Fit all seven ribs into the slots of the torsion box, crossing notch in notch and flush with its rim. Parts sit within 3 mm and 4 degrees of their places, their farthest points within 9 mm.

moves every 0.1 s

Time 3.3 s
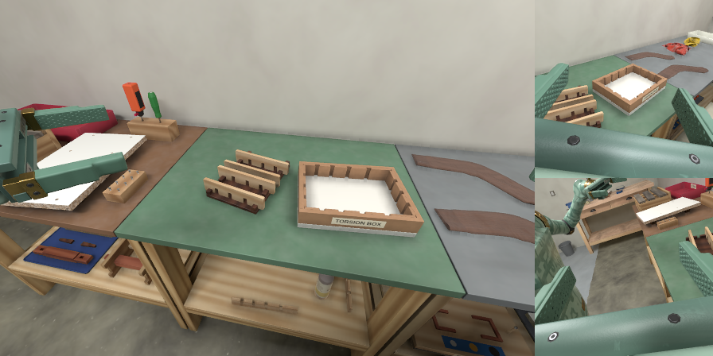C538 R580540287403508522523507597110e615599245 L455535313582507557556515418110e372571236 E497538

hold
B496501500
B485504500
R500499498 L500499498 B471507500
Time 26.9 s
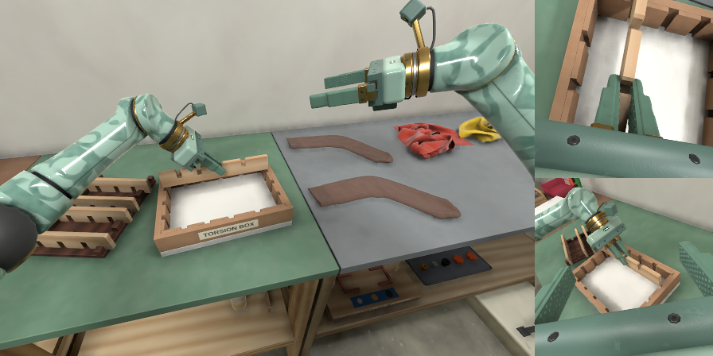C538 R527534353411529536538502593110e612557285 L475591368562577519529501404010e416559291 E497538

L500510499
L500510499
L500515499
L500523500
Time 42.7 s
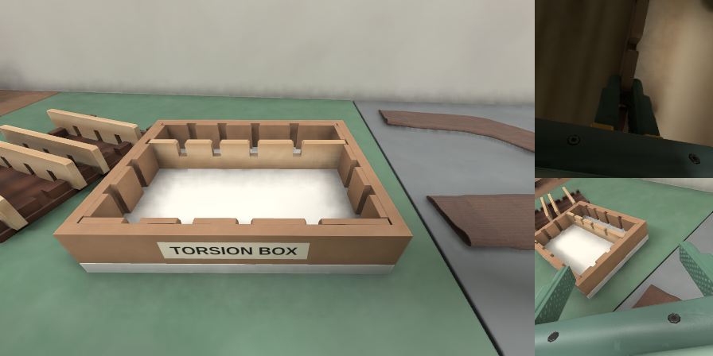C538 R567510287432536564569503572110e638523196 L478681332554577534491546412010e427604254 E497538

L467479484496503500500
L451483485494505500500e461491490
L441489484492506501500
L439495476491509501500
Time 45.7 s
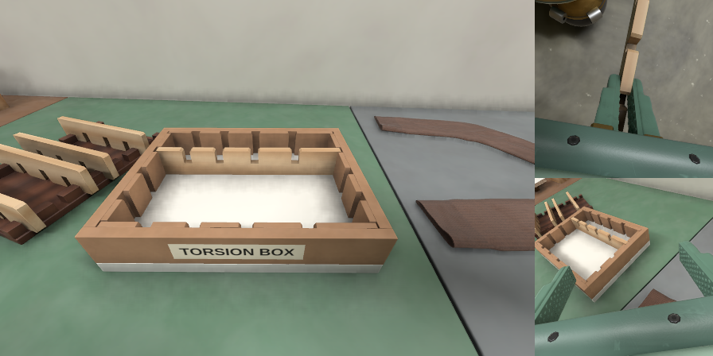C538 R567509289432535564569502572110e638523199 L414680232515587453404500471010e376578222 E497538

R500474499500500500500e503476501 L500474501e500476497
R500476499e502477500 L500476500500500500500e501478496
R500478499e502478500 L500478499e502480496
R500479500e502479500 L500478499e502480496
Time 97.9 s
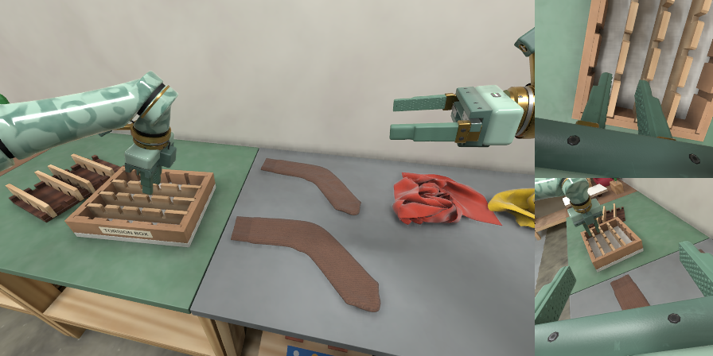C538 R554538334412523542544502590110e633560259 L437589349470595503511500599026e408533290 E497538

R468514538500486499500 L445492518502497521500e508484501
R477509529500490499500 L445500519502497521500e511489503
R486504520500494499500 L451500517502497519500e512494504
R494501510500497500500 L463500512502498515500
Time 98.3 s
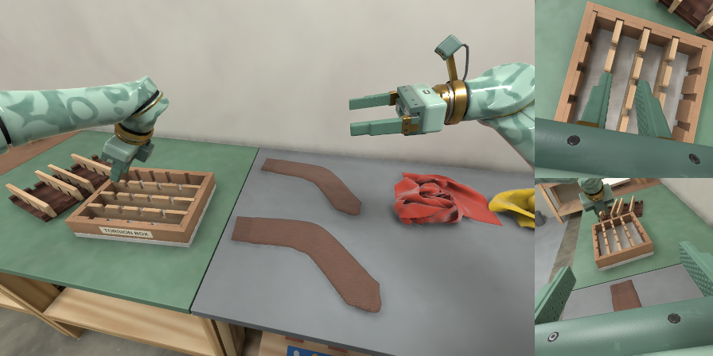C538 R542543349406525524525501597110e619563277 L413586357442581503506500600026e413528291 E497538

L475501507501499511500
L487501504
hold
hold
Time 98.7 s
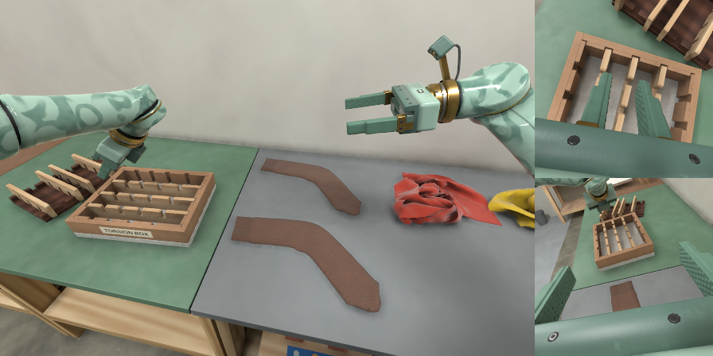C538 R541544350406525523524501597110e618563278 L406586359434575503505500600026e414529292 E497538

L500500499
hold
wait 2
R501499499
hold
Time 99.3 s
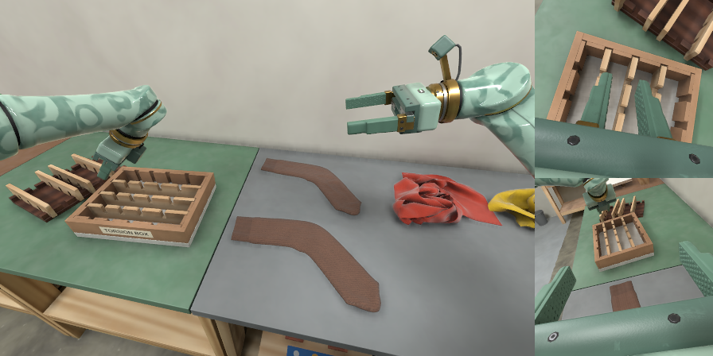C538 R541544350406525523524501597110e619563278 L406586359434575504506500600026e414529292 E497538

hold
hold
B500501499
B500506497
B500513494
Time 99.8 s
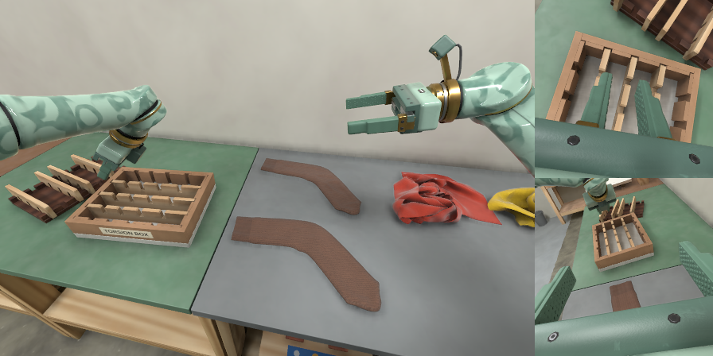C538 R541544350406525523524501597110e618563279 L406586359434575504506500600026e414529292 E497538

B501521490
B501529487
B501537483
B501543480
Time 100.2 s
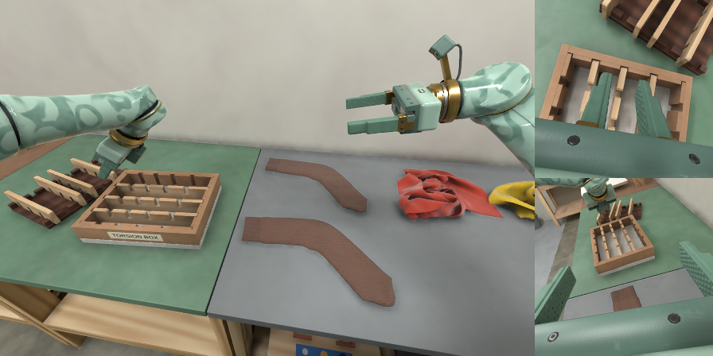C538 R541544350406525523524501597110e618563278 L406586359434575504506500600026e414529292 E497538

B502549477
B502555475
B503560472
B503563470
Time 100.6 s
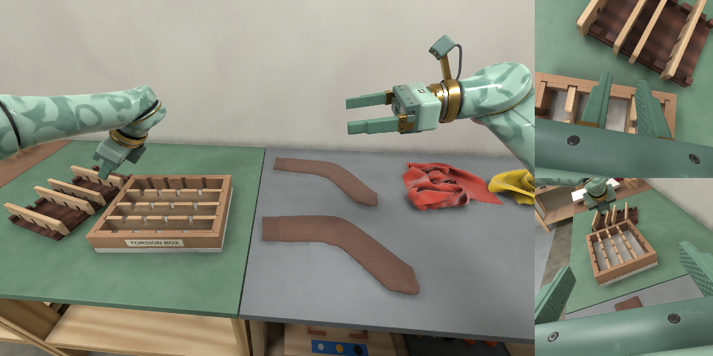C538 R541543350406525523524501597110e621563280 L406586359434575504506500600026e416529291 E497538

B503566469
B503569468
B504570468
B504570467
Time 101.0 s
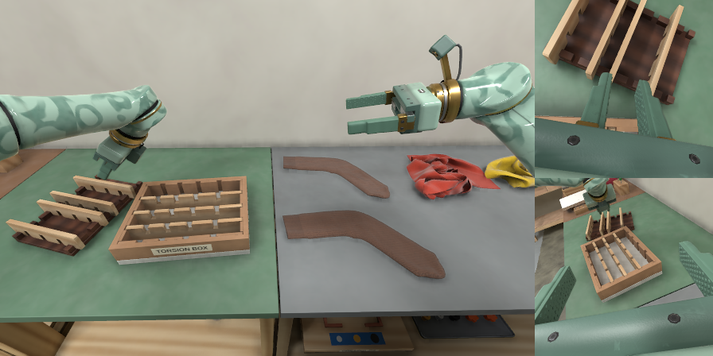C538 R541543350406525523524501597110e622563280 L406586359434575504506500600026e417529291 E497538

B503570468
B503568468
B503566469
B503562471
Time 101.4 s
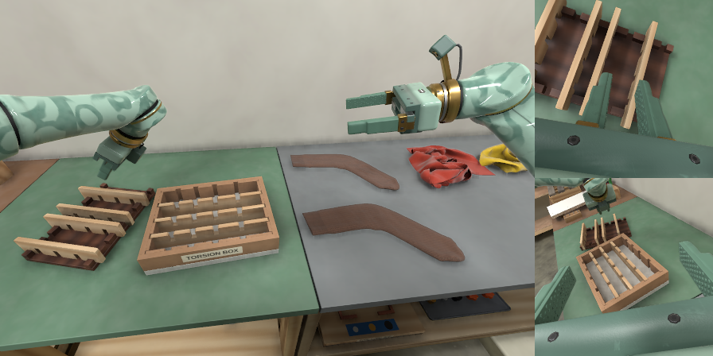C538 R541543350406525523524501597110e621563280 L406586359434575504506500600026e417529291 E497538

B502558473
B502553476
B502547478
B502541481
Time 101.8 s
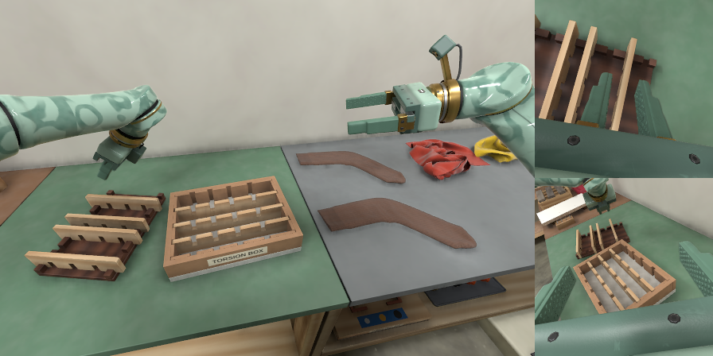C538 R541543350406525523524501597110e621563279 L406586359435575504506500600026e416529291 E497538

B501534484
B501527488
B500519491
B500511495
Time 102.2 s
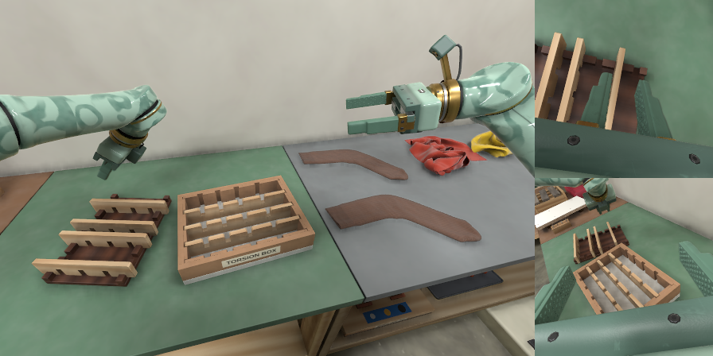C538 R541543350406525523524501597110e619563279 L406586359435575504506500600026e415529292 E497538

hold
hold
hold
hold
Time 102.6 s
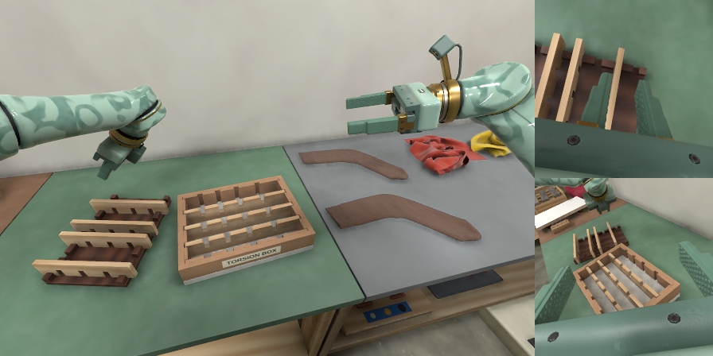C538 R541544350406525523524501597110e618563278 L406586359434575504506500600026e414529292 E497538

hold
E505502
E523508
E545515
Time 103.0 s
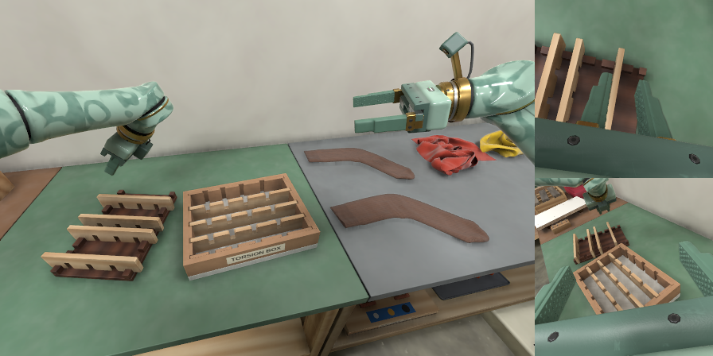C539 R547543348407525527528501596110e621563273 L412586364435575507510500599026e417529296 E500539

E557519
E548516
hold
hold
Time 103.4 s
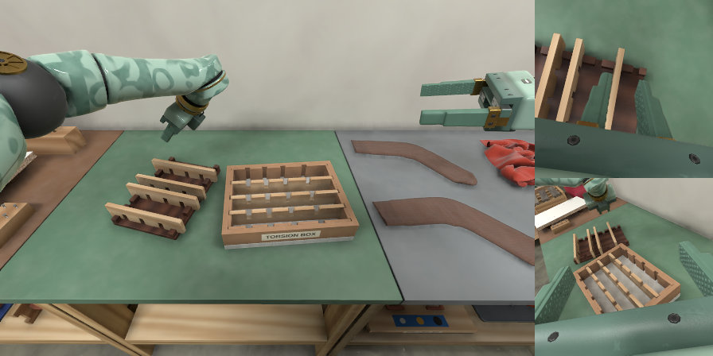C542 R569542339414525544546501589110e628561251 L439584379437575519529500596026e432527312 E511543

hold
hold
hold
hold
L498508500
